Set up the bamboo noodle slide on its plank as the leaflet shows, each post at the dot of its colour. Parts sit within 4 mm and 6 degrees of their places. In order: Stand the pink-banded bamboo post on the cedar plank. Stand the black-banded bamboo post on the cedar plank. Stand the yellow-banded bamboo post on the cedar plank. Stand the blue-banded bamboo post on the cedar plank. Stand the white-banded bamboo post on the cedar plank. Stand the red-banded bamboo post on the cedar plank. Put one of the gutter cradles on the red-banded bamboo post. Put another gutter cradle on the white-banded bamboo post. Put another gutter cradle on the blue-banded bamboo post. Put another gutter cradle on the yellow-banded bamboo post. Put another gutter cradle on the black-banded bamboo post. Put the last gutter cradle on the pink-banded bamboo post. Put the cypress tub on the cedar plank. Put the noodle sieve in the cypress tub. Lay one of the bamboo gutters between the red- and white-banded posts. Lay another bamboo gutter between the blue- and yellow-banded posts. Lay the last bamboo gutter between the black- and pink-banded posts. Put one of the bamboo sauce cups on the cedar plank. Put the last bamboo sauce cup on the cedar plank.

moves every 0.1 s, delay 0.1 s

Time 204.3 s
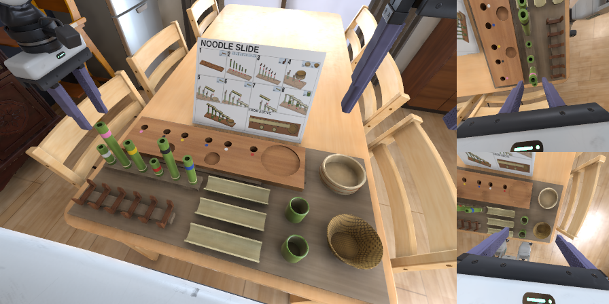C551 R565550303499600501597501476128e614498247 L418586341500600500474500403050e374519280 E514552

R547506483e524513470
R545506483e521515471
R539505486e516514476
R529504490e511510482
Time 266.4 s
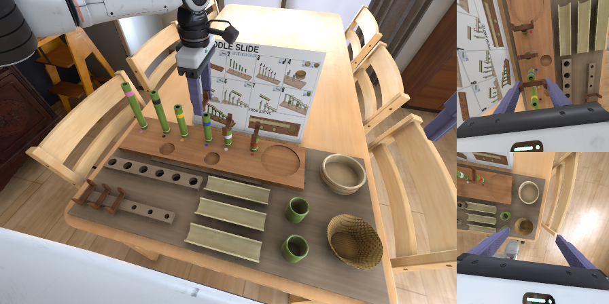C551 R589554294500600500597500475128e625505231 L482596367500600499474499403065e428522316 E514552

L499508502
L499503500
hold
hold
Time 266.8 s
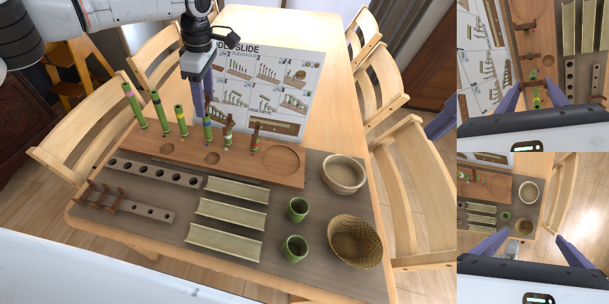C551 R589554294500600500597500475128e625505231 L482598367500600500474500403065e428523316 E514552

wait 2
L499504500
L499508499
L500511499
L500511500
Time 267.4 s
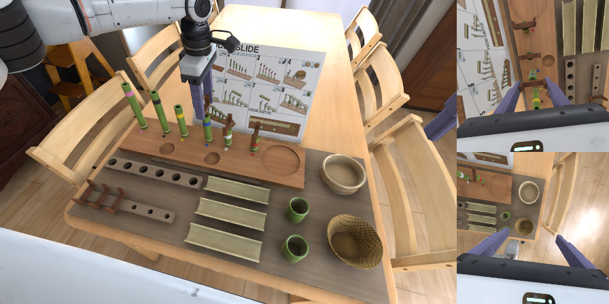C551 R589554294500600500597500475128e625505231 L482601367500600500474500403065e427525316 E514552

L500510500
L500509500500500500525
hold
hold
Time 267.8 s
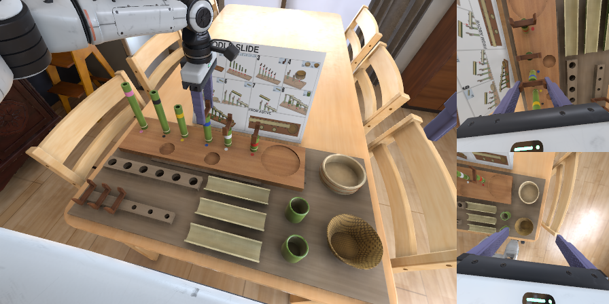C551 R589554294500600500597500475128e625505231 L482604367500600500474500403065e427527316 E514552

L500501500
hold
hold
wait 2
L500490500
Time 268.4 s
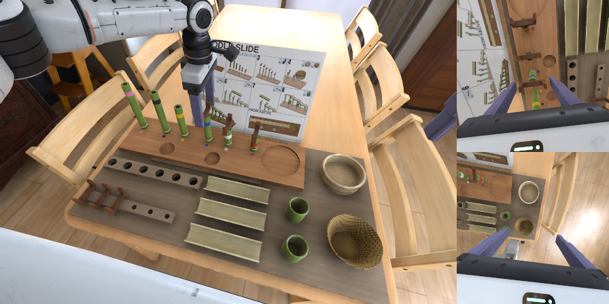C551 R589554294500600500597500475128e625505231 L482605367500600500474500403090e427527316 E514552

L500479500e499487498
L497468496e495482497
L493464491e487481494
L484467481e473482490
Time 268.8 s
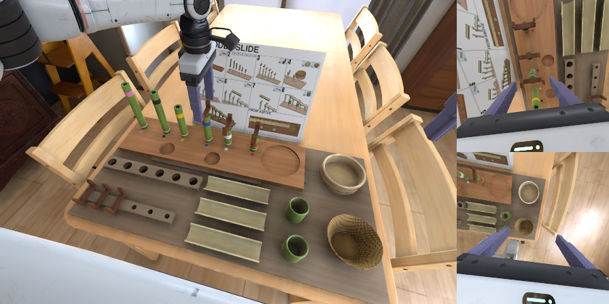C551 R589554294500600500597500475128e625505231 L481594366500600501474500403090e424520315 E514552

L475475471e463485487
L470488465499500500500e457493484
L467500463e455499481
L466509463e458503480
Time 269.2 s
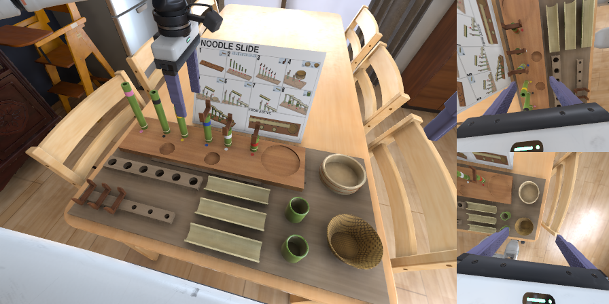C551 R589554294500600500597500476128e625505231 L470586353500600501474501403090e406516308 E514552

L466513463e459508478
L467517465e461510476
L467520466e465510475
L467523467
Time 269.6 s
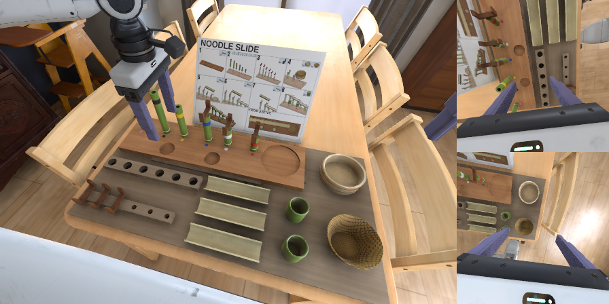C551 R589554294500600500597500475128e625505231 L455592337500600501474501403090e389520297 E514552

L467524468
L468526470
L468528471
L469530473
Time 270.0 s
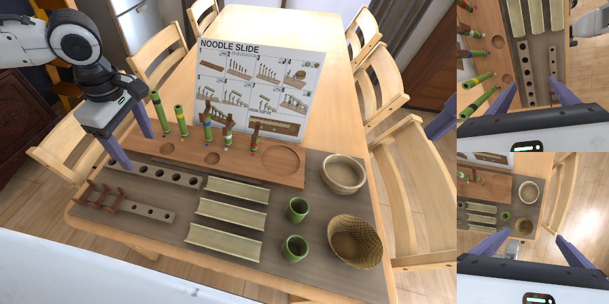C551 R589554294500600500597500476128e625505231 L441603324500600501474501403090e375528283 E514552

L469531475
L470533477
L473535479
L478536484
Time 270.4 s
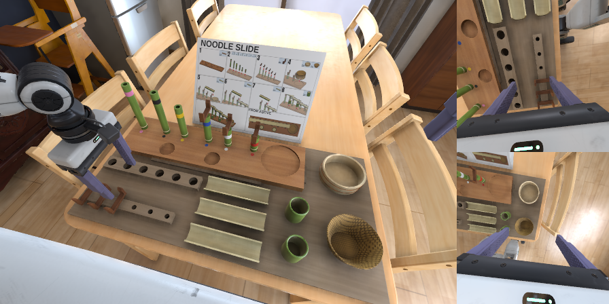C551 R589554294500600500597500475128e625505231 L427617313500600500474500403090e367534268 E514552

L484535489
L491529494
L497522498
L500515500
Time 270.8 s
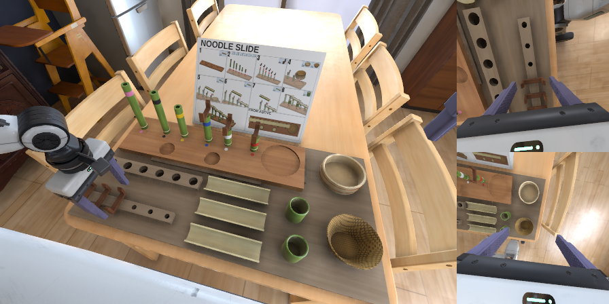C551 R589554294500600500597500475128e625505231 L421631309500600500474500403090e366536267 E514552

L500510500
L500505501
L500502500
hold
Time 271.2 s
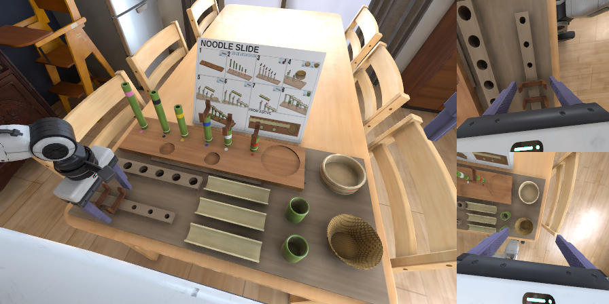C551 R589554294500600500597500475128e625505231 L421635309500600500474500403090e367536268 E514552

hold
L500500500500500500460
L500500500500500500460
L500500500500500500460
L500500500500500500460
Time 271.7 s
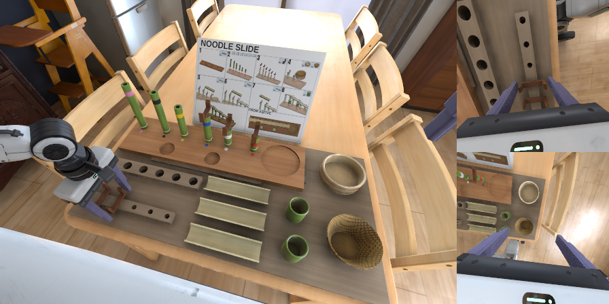C551 R589554294500600500597500476128e625505231 L421635309500600500474500403065e367536268 E514552

L500500500500500500460
L500500500500500500490
L500498500500500500490
L500488500500500500490
L502477502
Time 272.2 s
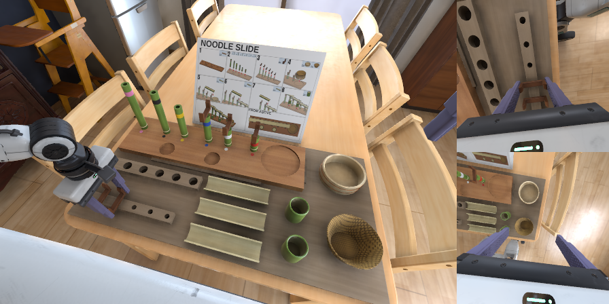C551 R589554294500600500597500476128e625505231 L421633309500600500474500403065e366536267 E514552

L507472511
L513472522
L518474531
L521475536e518489534
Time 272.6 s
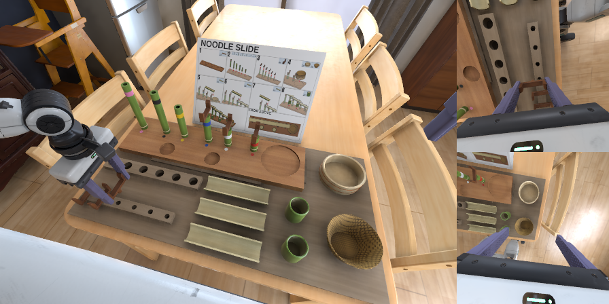C551 R589554294500600500597500475128e625505231 L427621317500600500474500403065e369534273 E514552

L523475538e520487536
L523475538e523485534
L524477538e524487532
L523477540e526488530
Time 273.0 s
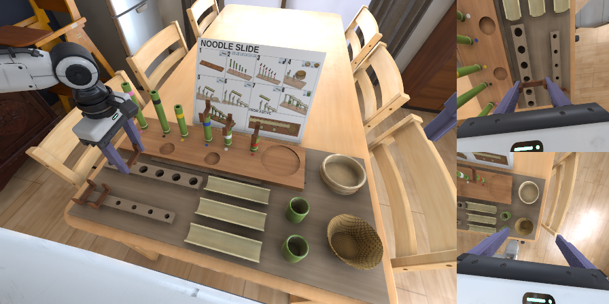C551 R589553294500600500597500475128e625505231 L437609334500600500474499403065e379528289 E514552

L523478539
L523478540
L524479540
L524480540
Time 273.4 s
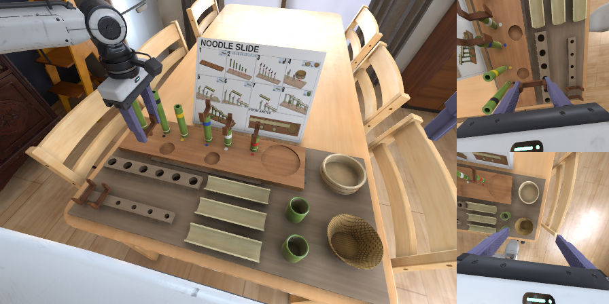C551 R589553294500600500597500475128e625505231 L447600352500600499474499403065e393523301 E514552

L524480540
L524482539e540492521
L521488536
L517495530
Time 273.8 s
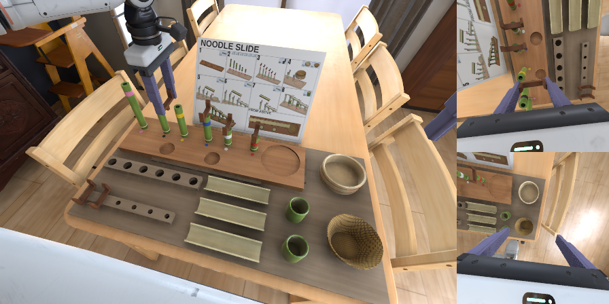C551 R589554294500600500597500476128e625505231 L458592369500600499474499403065e411521311 E514552

L509505517
L502510506
L499508501
hold
